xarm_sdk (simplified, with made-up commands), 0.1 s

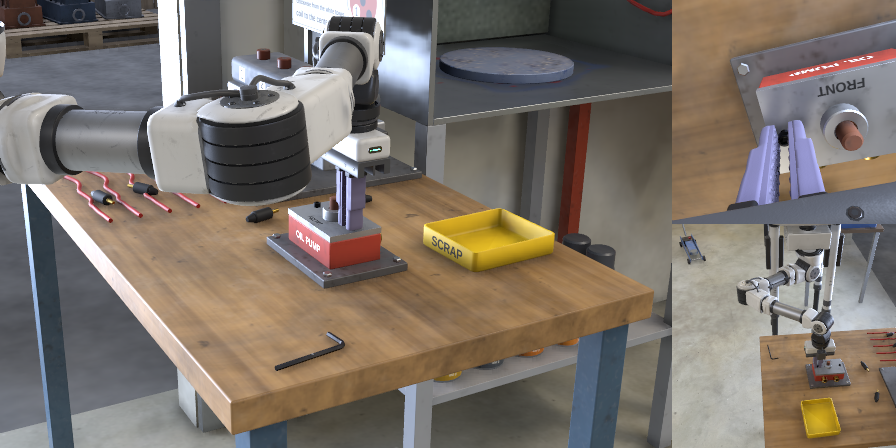R 707 -20 73, 1 1 -100, -2 100 1, 9. Base. Camera 111 -1075 528, 45 82 -36, 88 -48 1
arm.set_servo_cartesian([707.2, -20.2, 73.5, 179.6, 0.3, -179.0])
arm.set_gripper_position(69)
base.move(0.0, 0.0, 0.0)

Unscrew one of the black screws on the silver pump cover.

arm.set_servo_cartesian([707.2, -20.4, 73.4, 179.6, 0.3, -179.0])
arm.set_gripper_position(185)
base.move(0.0, 0.1, 0.0)
